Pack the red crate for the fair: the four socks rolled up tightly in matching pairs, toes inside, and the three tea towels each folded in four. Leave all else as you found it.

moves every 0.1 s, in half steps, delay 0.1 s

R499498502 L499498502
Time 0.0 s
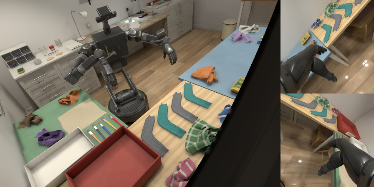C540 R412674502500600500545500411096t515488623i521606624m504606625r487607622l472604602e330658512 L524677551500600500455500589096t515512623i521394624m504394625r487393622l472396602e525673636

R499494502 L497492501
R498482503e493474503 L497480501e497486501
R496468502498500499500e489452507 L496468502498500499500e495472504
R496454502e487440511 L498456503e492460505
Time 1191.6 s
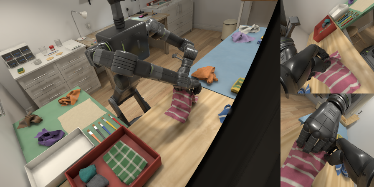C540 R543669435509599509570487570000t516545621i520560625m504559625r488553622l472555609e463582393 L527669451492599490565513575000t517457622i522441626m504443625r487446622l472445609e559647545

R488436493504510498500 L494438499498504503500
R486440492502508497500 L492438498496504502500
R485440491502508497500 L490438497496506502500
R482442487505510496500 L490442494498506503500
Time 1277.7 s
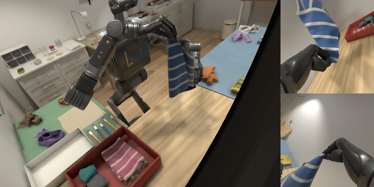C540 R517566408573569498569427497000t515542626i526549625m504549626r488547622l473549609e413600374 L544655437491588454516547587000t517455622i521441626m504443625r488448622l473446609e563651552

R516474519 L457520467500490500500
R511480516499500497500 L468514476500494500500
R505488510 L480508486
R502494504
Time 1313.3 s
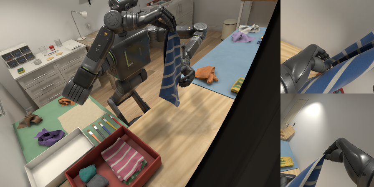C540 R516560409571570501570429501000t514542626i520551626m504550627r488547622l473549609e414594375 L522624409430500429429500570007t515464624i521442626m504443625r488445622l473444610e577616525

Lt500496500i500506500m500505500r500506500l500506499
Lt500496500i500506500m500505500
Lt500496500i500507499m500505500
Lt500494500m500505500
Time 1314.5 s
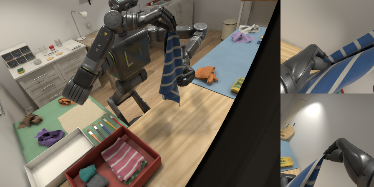C540 R516560409571570501570429501000t514542626i520551626m504550627r488547622l473549609e414594375 L522624409430500429429500570000t513460625i519449626m504451626r488453622l473451609e577616525

hold
hold
hold
R492498498500498500500 L501492505500502493500
R486498492500496500500 L507486509501502487500e504464512
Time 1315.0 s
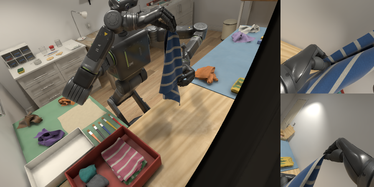C540 R516560409571570501570429501000t514542626i520551626m504550627r488547622l473549609e414594375 L522624409430500429429500570000t513460625i519449626m504451626r488453622l473451609e577616525

R479498485500496500500 L511478513501502479500e504440516
R475500480499494502500 L513474517500504472500e500428519
R471500478501492503500 L515470518502504469500e497424521
R470500477501492503500 L518466520502504466500e492420528
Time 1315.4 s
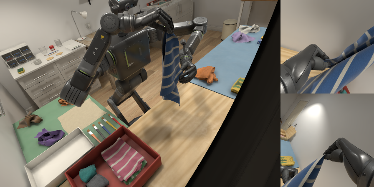C540 R512560406571570503570429504000t514542626i520551626m504550627r488547622l473549609e410596374 L524620411429510431431510572000t513460625i519449626m504451626r488453622l473451609e578605528

R471502478500492504500 L518462520503504464500e486416527
R473504479500492504500 L516462519503504464500e482418526
R476504481499492502500 L516460519502504466500e477420526
R477506484499490502500 L516458519503504464500e473424526
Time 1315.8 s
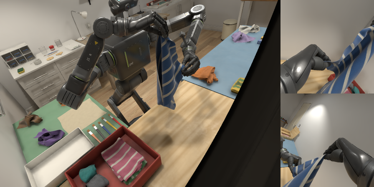C540 R506561401569572508572431508000t514542626i520551626m504550627r488547622l473549609e405599374 L528614415432529433438525574000t513460625i519449626m504451626r488453622l473451609e575588534

R479506485500490504500 L515456518503504464500e470426526
R480508486500492504500 L515458518503504464500e468434525
R481508489500492504500 L515456518502504466500e467440527
R485510491500492504500 L513454517502504466500e466444526
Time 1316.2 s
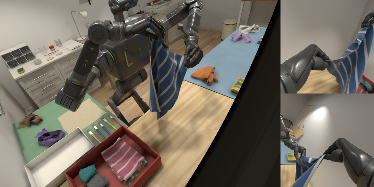C540 R502562398567573512572432513000t514542626i520551626m504550627r488547622l473549609e402602374 L532606419440547435448538576000t513460625i519449626m504451626r488453622l473451609e569573540

R488512493498492503500 L513454517500504465500
R490518494499492506500 L513452517500504465500
R490530494498490508500 L514446520500502465500
R490540497498490508500 L513442522499502467500
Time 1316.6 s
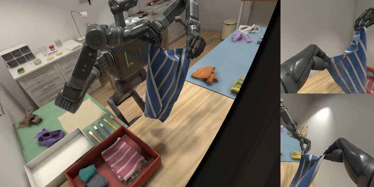C540 R499566396564576516573435518000t513542626i520551626m504550627r488547622l473549609e401604374 L535597422452561437462550578000t513459625i519449626m504451626r488453622l473451609e562563546

R490550497498492508500 L513438522501502468500
R492556498497492510500 L513438522501502468500e477484530
R494560499497492510500 L509440520499502467500m501508496e485492526
R496558500498492508500 L507446516498502468500e491498518
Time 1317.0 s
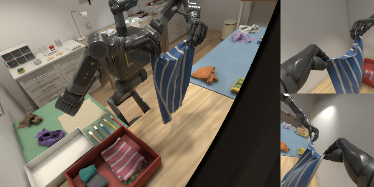C540 R496576394558580518576439524000t513542626i520551626m504550627r488547622l473549609e398609375 L539585427467571438476557578000t513459625i519449626m504450626r488453622l473451609e556557553

R497556501499492509500 L503450511499502471500e491496511
R499552502499494509500 L500458507499500474500e491494507
R503548507498496508500 L496464502500498481500e492490502
R508544510497500505500 L493466500498498487500e491490499
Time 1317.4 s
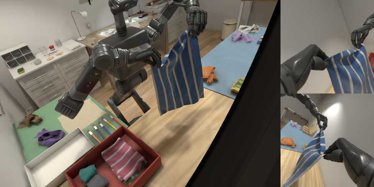C540 R496589394552583520578444529000t513542626i520551626m504550627r488547622l473549609e395614376 L540575429483576438489562578000t513459625i519449626m504450626r488453622l473451609e554556555

R512544514497502505500 L491468499499496490500e490488497
R516544519497502505500 L492470498499496490500e490488497
R522542522500502504500 L489470496498496492500e485484493
R527542525500502504500 L485474493498496492500e482480491
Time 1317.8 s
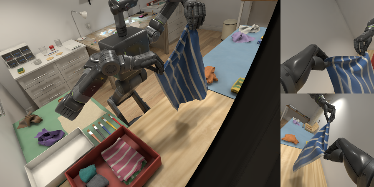C540 R498599397549585518580448530000t513542626i520551626m504551627r488547622l473549609e394616376 L539569428491577437493563578000t512459625i519449626m504450626r488453622l473451609e552554555

R529542529497502505500 L485476491499496490500e483480490
R532540533497502505500 L483478490499496490500e485480486
R532538533 L481482489500496493500e485482486
R531532530498502503500 L481486489500496493500e483480485
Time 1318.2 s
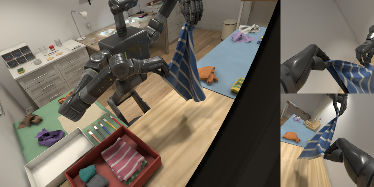C540 R504608403546587516582451529000t513542626i520551626m504551627r488547622l473549609e398618375 L536564426498577436495564577000t512459625i519449626m504450626r488453622l473451609e548550553

R525524524 L484492488500498493500e487486487
R518516520499500502500 L486492492499498495500e492490490
R510510511 Le496496495
L497496501
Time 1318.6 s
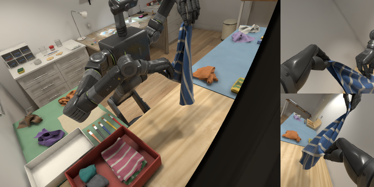C540 R509614408544588515583453529000t513542626i520551626m504551627r488547622l473549609e403620375 L533562423503577436496564577000t512459625i519449626m504450626r488453622l473451609e546546550

hold
hold
hold
hold
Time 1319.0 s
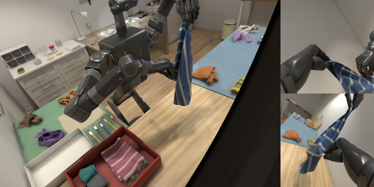C540 R510614408544588515583453529000t513542626i520551626m504551627r488547622l473549609e403620375 L532562423504577436496564577000t512459625i519449626m504450626r488453622l473451609e545546550

hold
Rt503520493i500489496m501494496r499503500l499502500
Rt502505497i501499499m500502498r499508500l498508501
Rt502493498i500509500m500509498r500512500l499513501
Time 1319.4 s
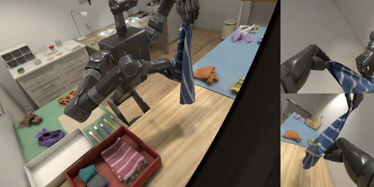C540 R510614408544588515583453529000t514542626i521551626m504551627r488547622l473549609e403620375 L532562423504577436496564577000t512459625i519449626m504450626r488453622l473451609e545546550

Rt501490498i499510499m500510498r501508499l500513500
Rt501489499i499510498m500509499r500508500l501508499
Rt500493500i500507499m500504500r500505500
Rt500498500i500502500
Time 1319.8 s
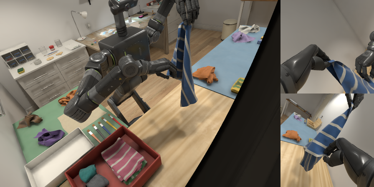C540 R510614408544588515584453529012t515534624i521560625m504561625r488558621l472563610e403620375 L532562423504577436496564576000t512459625i519449626m504450626r488453622l473451609e545546550

Rt500498500i500502500m500502500r500504500l500503500
R497498501i500501500
R496498500i500502500m500503500r500503500l500503500
R494496499t500496500i500504500m500504500r500504500l500504500
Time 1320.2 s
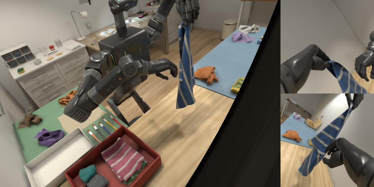C540 R510614408544588515584453529018t515530624i521564625m504563625r487564621l472566609e403620375 L532562423504577436496564577000t512459625i519449626m504450626r488453622l473451609e545546550

R489492498t500497500i500503500m500503500r500503500
R486494496504502500500t500494500i500505500m500505500r500506500l500506500
R485498493511502502500t500497500i500502500m500502500r500503500l500503500
R483504490520504502500t500494500i500506500m500506500r500506500l500506500
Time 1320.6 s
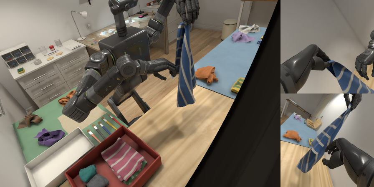C540 R508614408544588516584453528026t515527624i521567625m504567625r487568621l472570609e401620375 L532562423504577436496564577000t512459625i519449626m504450626r488453622l473451609e545546550

R480504486527504502500
R477504484531504502500
R477506484533506503500
R479508488533506503500
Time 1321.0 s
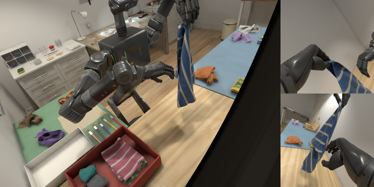C540 R503614405543585530585450517037t515521624i521573625m504573625r487573621l472575609e394622377 L532562423504577436496564577000t512459625i519449626m504450626r488453622l473451609e545546550

R486508492533508503500e468504511
R490506497532510501500
R492506498531512500500
R494508499531514500500
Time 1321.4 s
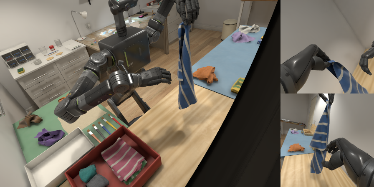C540 R500616404545576547586450500037t515521624i521573625m504573625r487574621l472576609e387624379 L532562423504577436496564577000t512459625i519449626m504450626r488453622l473451609e545546550

R494508499531514500500
R493508500532514498500
R496508500532514498500
R496508500531514500500
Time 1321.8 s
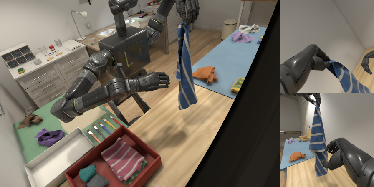C540 R499617403551563559585451479037t515521624i521573625m504573625r487574621l472576609e381625382 L532562423504577436496564577000t512459625i519449626m504450626r488453622l473451609e545546550

R496510500531514500500
R495510501532514498500
R495508501532514498500
R496508502531514500500
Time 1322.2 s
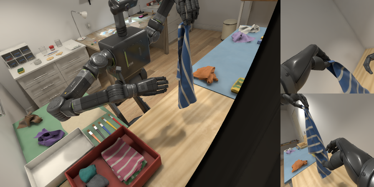C540 R498619403558548566581458460037t515521624i521573625m504573625r487574621l472576609e375625385 L532562423504577436496564577000t512459625i519449626m504450626r488453622l473451609e545546550

R497510501531514500500
R497510501531514500500
R497508501531514500500
R498508503532514498500
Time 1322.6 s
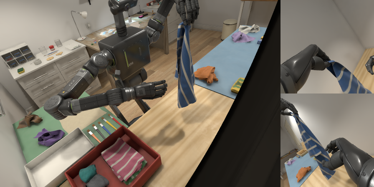C540 R497621403565532569576469443037t515521624i521573625m504573625r487574621l472576609e370624388 L532562423504577436496564577000t512459625i519449626m504450626r488453622l473451609e545546550

R498510503532516498500
R498510503531514500500
R499508502531514500500
R499508502529514499500
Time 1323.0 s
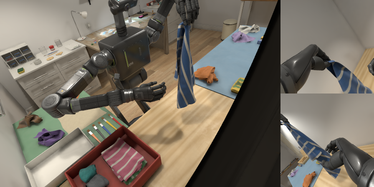C540 R497622404573516567569483429037t515521624i521573625m504573625r487574621l472576609e368622389 L532562423504577436496564577000t512459625i519449626m504450626r488453622l473451609e545546550

R499506502526512499500
R501506503522508499500
R502504501514506499500
R501504503509504501500
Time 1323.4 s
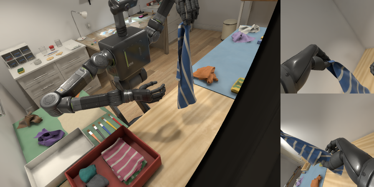C540 R496623404579502562562497422037t515521624i521573625m504573625r487574621l472576609e367621390 L532562423504577436496564577000t512459625i519449626m504450626r488453622l473451609e545546550

hold
hold
hold
hold
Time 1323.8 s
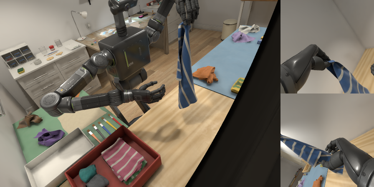C540 R496624404580500560560500420037t515521624i521573625m504573625r487574621l472576609e367620390 L532562423504577436496564577000t512459625i519449626m504450626r488453622l473451609e545546550

R503498499
R505498499
hold
hold
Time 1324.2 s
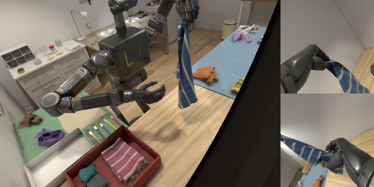C540 R497624404580500561561500420037t515521624i521573625m504573625r487574621l472576609e367620389 L532562423504577436496564577000t512459625i519449626m504450626r488453622l473451609e545546550

hold
hold
hold
hold
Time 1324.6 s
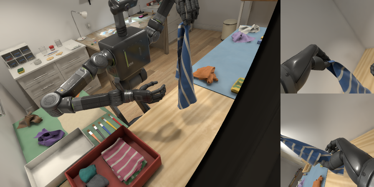C540 R497624404580500561561500420037t515521624i521573625m504573625r487574621l472576609e367621389 L532562423504577436496564577000t512459625i519449626m504450626r488453622l473451609e545546550

hold
hold
hold
hold
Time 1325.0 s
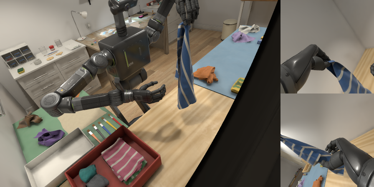C540 R497624404580500561561500420037t515521624i521573625m504573625r487574621l472576609e367621389 L532562423504577436496564577000t512459625i519449626m504450626r488453622l473451609e545546550

hold
hold
hold
hold
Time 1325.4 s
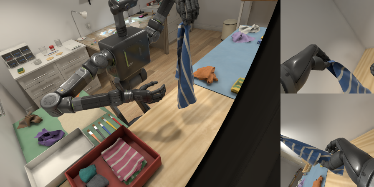C540 R497624404580500561561500420037t515521624i521573625m504573625r487574621l472576609e367621389 L532562423504577436496564577000t512459625i519449626m504450626r488453622l473451609e545546550

hold
hold
hold
hold
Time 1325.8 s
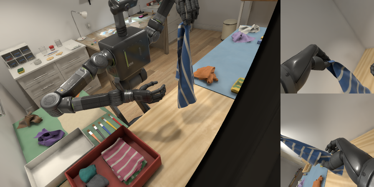C540 R497624404580500561561500420037t515521624i521573625m504573625r487574621l472576609e367621389 L532562423504577436496564577000t512459625i519449626m504450626r488453622l473451609e545546550

hold
hold
hold
hold
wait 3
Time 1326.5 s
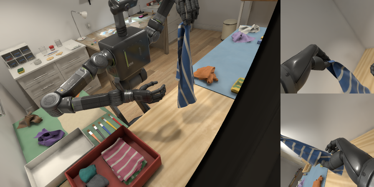C540 R497624404580500561561500420037t515521624i521573625m504573625r487574621l472576609e367621389 L532562423504577436496564577000t512459625i519449626m504450626r488453622l473451609e545546550

hold
hold
hold
hold
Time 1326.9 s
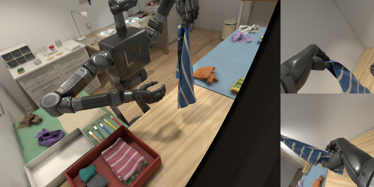C540 R497624404580500561561500420037t515521624i521573625m504573625r487574621l472576609e367621389 L532562423504577436496564577000t512459625i519449626m504450626r488453622l473451609e545546550

hold
hold
hold
hold
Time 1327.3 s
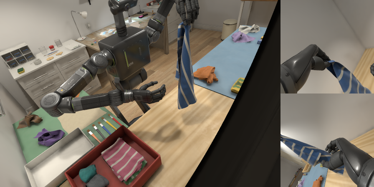C540 R497624404580500561561500420037t515521624i521573625m504573625r487574621l472576609e367621389 L532562423504577436496564577000t512459625i519449626m504450626r488453622l473451609e545546550

hold
hold
hold
hold
hold
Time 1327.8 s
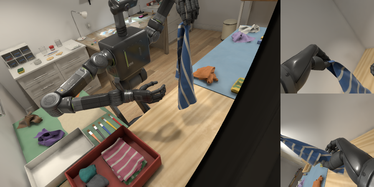C540 R497624404580500561561500420037t515521624i521573625m504573625r487574621l472576609e367621389 L532562423504577436496564577000t512459625i519449626m504450626r488453622l473451609e545546550

hold
hold
hold
hold
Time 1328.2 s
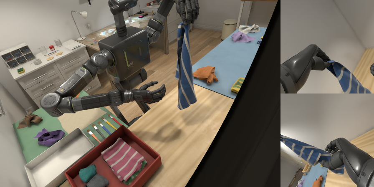C540 R497624404580500561561500420037t515521624i521573625m504573625r487574621l472576609e367621389 L532562423504577436496564577000t512459625i519449626m504450626r488453622l473451609e545546550

hold
hold
hold
hold
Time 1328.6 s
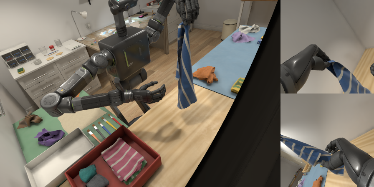C540 R497624404580500561561500420037t515521624i521573625m504573625r487574621l472576609e367621389 L532562423504577436496564577000t512459625i519449626m504450626r488453622l473451609e545546550

hold
hold
hold
hold
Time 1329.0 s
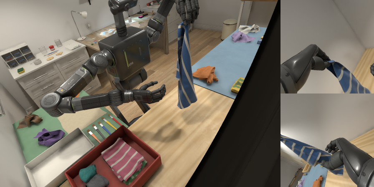C540 R497624404580500561561500420037t515521624i521573625m504573625r487574621l472576609e367621389 L532562423504577436496564577000t512459625i519449626m504450626r488453622l473451609e545546550

hold
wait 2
R503498502t500501500i500499500m500498500r500498500l500497500 L502500501500504500500
R505498503500498500500i500500501m500500501r500497500 L504498500500508500500e529524494
R508500502500496500500t501508499i500497500m500498500 L506500501499512502500e543536491
